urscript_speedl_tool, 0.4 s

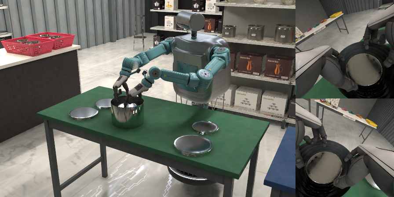R -154 672 1733, 19 95 -24, -79 0 -62, 44, tips 14 6 124, 14 85 125, 6 45 65. L -91 672 1653, -19 95 24, 79 0 62, 55, tips 15 1 124, 15 -94 125, 6 -44 73. Base. Camera 803, 0 36 93, 100 1 0

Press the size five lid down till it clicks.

speedl(in_tool([0.002, 0.002, -0.020, 0.00, 0.00, 0.00]), a=5) # right
rq_move(108) # right
set_thumb([0.003, -0.013, 0.000]) # right
set_index([0.001, 0.021, 0.000]) # right
set_middle([0.000, -0.002, 0.020]) # right
speedl(in_tool([0.002, -0.001, -0.023, 0.00, 0.00, 0.00]), a=5) # left
rq_move(107) # left
set_thumb([0.000, -0.005, 0.001]) # left
set_index([0.000, 0.003, 0.000]) # left
set_middle([0.000, 0.000, 0.000]) # left
set_base([0.000, 0.000, 0.000])
